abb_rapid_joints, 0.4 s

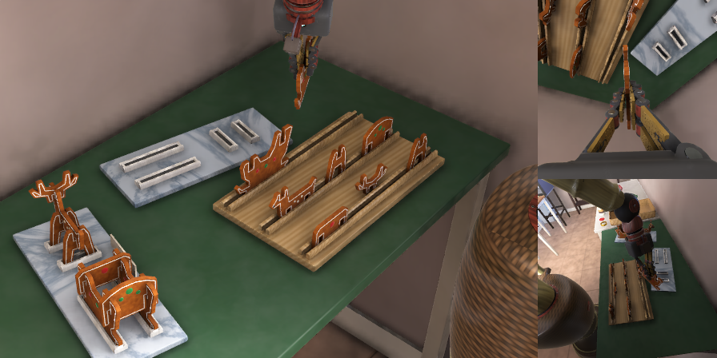R joints -11 -3 47 89 -33 46 96, 583 -4 179, 19 -36 -91, 88 47 0, 7. Torso joints 192. Camera -186 1104 997, 47 -62 -63, -78 -63 4
MoveAbsJ [-10.8,-3.4,46.8,88.6,-33.1,45.7,96.1], vmax, fine, tool0;
g_MoveTo 6.6;
Set_torso [192.1];

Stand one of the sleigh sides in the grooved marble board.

MoveAbsJ [-11.7,-3.3,45.8,90.0,-32.6,37.9,79.4], vmax, fine, tool0;
g_MoveTo 8.0;
